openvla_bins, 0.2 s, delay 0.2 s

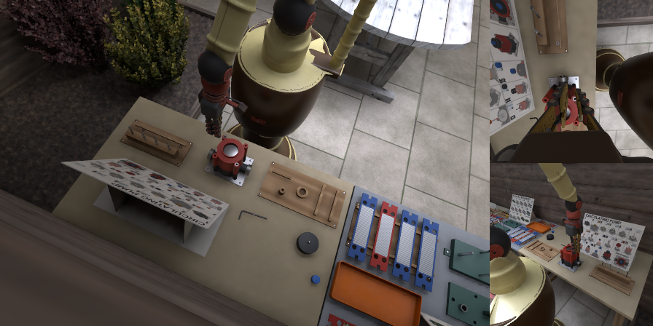R -94 -113 910, -9 42 90, 40 -82 42, 16. Base. Camera 1756, 8 -42 -91

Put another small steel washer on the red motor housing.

109 130 133 134 103 73 97 128 128 128
